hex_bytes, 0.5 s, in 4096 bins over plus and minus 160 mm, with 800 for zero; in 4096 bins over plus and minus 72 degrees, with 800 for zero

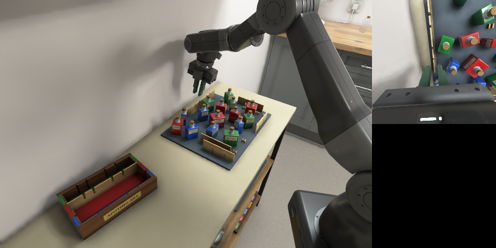R 70 517 903, -12 99 9, 81 15 -57, 16. Base. Camera 638, 2 61 79, 100 -4 0

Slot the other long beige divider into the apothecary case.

81981A9D6800800800DB2800800800
